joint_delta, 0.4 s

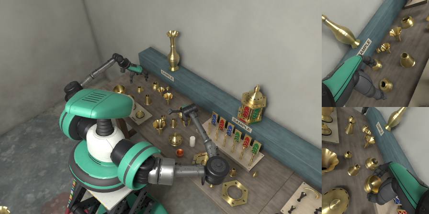R joints 88 55 -77 116 71 -60 23, 515 -98 98, 0 0 -100, 77 64 0, 49, tips 15 13 124, 23 77 125, 6 76 125, -10 43 56, -22 42 51. L joints 68 63 -45 82 91 -69 -28, 597 354 108, 0 0 -100, -78 62 0, 86, tips 15 4 125, 24 -97 125, 6 -98 125, -10 -40 66, -21 -39 59. Torso joints 190. Base. Camera -245 -652 1208, 49 48 -73, 65 -76 -7

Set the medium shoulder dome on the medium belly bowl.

R538378480510446445637485t501514498i499493499m500494498r500499500l501500500 L568342457331405530518498t500499500i499500500m500502500r500500501l500500501 B500500500
